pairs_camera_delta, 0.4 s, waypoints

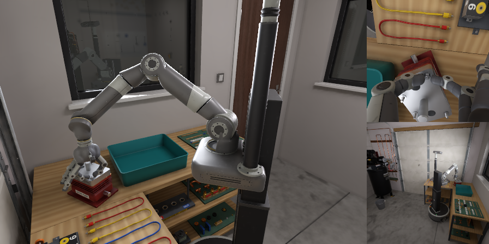R -440 263 1002, 0 94 35, -81 21 -55, 11, tips 0 -19 158, 30 116 164, 0 16 160, -30 116 164. Base. Camera 753, 0 -94 -35

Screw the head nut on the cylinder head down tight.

position x=+1 y=+0 z=+0 rotation rx=+0.0 ry=-29.7 rz=-11.2 grip=-11 thumb thumb_x=+0 thumb_y=+3 thumb_z=-1 index index_x=+0 index_y=+9 index_z=-8 middle middle_x=+0 middle_y=-4 middle_z=-1 ring ring_x=+0 ring_y=+9 ring_z=-8 | base forward=+0 left=+0 turn_left=+0.0
